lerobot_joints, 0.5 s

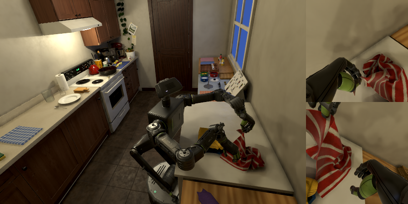R joints 95 30 -90 109 59 -85 81, 506 -63 919, -1 1 -100, 100 -1 -1, 33, tips 15 23 124, 21 71 125, 4 71 125, -12 71 121, -28 74 109. L joints 100 24 -77 85 69 -104 78, 552 108 1019, -13 -5 -99, -91 -39 14, 0, tips 16 -42 123, 22 -55 125, 5 -53 124, -13 -50 122, -28 -52 109. Torso joints 323. Base. Camera 565 -905 1795, -52 70 -49, 84 54 -11
{"right_j1.pos": 95.4, "right_j2.pos": 30.2, "right_j3.pos": -89.6, "right_j4.pos": 108.7, "right_j5.pos": 59.5, "right_j6.pos": -84.5, "right_j7.pos": 80.7, "right_grip.pos": 35, "right_thumb_x.pos": 15.1, "right_thumb_y.pos": 23.0, "right_thumb_z.pos": 124.4, "right_index_x.pos": 21.0, "right_index_y.pos": 70.9, "right_index_z.pos": 125.2, "right_middle_x.pos": 4.1, "right_middle_y.pos": 71.4, "right_middle_z.pos": 125.2, "right_ring_x.pos": -12.2, "right_ring_y.pos": 71.3, "right_ring_z.pos": 121.4, "right_little_x.pos": -27.5, "right_little_y.pos": 73.8, "right_little_z.pos": 109.0, "left_j1.pos": 100.4, "left_j2.pos": 24.3, "left_j3.pos": -77.3, "left_j4.pos": 85.2, "left_j5.pos": 68.7, "left_j6.pos": -103.7, "left_j7.pos": 78.1, "left_grip.pos": 0, "left_thumb_x.pos": 16.0, "left_thumb_y.pos": -41.5, "left_thumb_z.pos": 122.8, "left_index_x.pos": 21.7, "left_index_y.pos": -54.7, "left_index_z.pos": 124.9, "left_middle_x.pos": 4.6, "left_middle_y.pos": -53.3, "left_middle_z.pos": 124.4, "left_ring_x.pos": -12.8, "left_ring_y.pos": -50.3, "left_ring_z.pos": 121.8, "left_little_x.pos": -27.5, "left_little_y.pos": -51.6, "left_little_z.pos": 109.5, "t1.pos": 322.7, "forward.pos": 0.0, "left.pos": 0.0, "turn_left.pos": 0.0}

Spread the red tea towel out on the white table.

{"right_j1.pos": 91.5, "right_j2.pos": 19.5, "right_j3.pos": -92.2, "right_j4.pos": 105.1, "right_j5.pos": 54.8, "right_j6.pos": -92.7, "right_j7.pos": 97.0, "right_grip.pos": 34, "right_thumb_x.pos": 15.1, "right_thumb_y.pos": 23.1, "right_thumb_z.pos": 124.4, "right_index_x.pos": 21.0, "right_index_y.pos": 70.8, "right_index_z.pos": 125.2, "right_middle_x.pos": 4.0, "right_middle_y.pos": 71.8, "right_middle_z.pos": 125.2, "right_ring_x.pos": -12.2, "right_ring_y.pos": 71.2, "right_ring_z.pos": 121.4, "right_little_x.pos": -27.5, "right_little_y.pos": 73.7, "right_little_z.pos": 109.0, "left_j1.pos": 100.4, "left_j2.pos": 24.3, "left_j3.pos": -77.3, "left_j4.pos": 85.2, "left_j5.pos": 68.7, "left_j6.pos": -103.7, "left_j7.pos": 78.1, "left_grip.pos": 0, "left_thumb_x.pos": 17.5, "left_thumb_y.pos": -55.6, "left_thumb_z.pos": 116.8, "left_index_x.pos": 20.6, "left_index_y.pos": -45.0, "left_index_z.pos": 120.9, "left_middle_x.pos": 4.7, "left_middle_y.pos": -50.3, "left_middle_z.pos": 123.1, "left_ring_x.pos": -12.8, "left_ring_y.pos": -50.7, "left_ring_z.pos": 121.7, "left_little_x.pos": -27.1, "left_little_y.pos": -52.3, "left_little_z.pos": 109.4, "t1.pos": 322.7, "forward.pos": -0.2, "left.pos": 0.0, "turn_left.pos": 0.0}
